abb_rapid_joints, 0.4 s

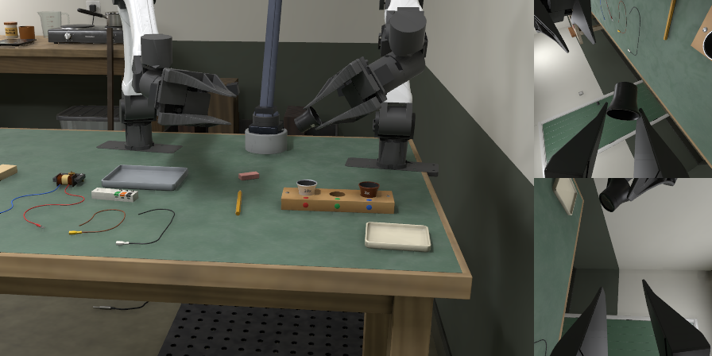R joints 33 7 136 -50 72 78, 402 34 182, 63 77 -6, -11 17 98, 46. L joints -5 -16 134 7 42 37, 382 185 174, 62 -69 -38, 10 55 -83, 36. Camera 1456 371 417, -92 -23 -31, -25 97 0
T_ROB_R: MoveAbsJ [33.1,7.2,136.3,-49.8,72.3,77.8], vmax, fine, tool0;
T_ROB_R: g_MoveTo 45.7;
T_ROB_L: MoveAbsJ [-5.2,-16.3,133.7,7.0,42.1,36.6], vmax, fine, tool0;
T_ROB_L: g_MoveTo 36.4;

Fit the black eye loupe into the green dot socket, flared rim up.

T_ROB_R: MoveAbsJ [29.3,-3.4,134.8,-26.6,68.3,60.5], vmax, fine, tool0;
T_ROB_L: MoveAbsJ [-2.5,-19.8,131.7,19.8,52.5,20.1], vmax, fine, tool0;
T_ROB_L: g_MoveTo 26.4;
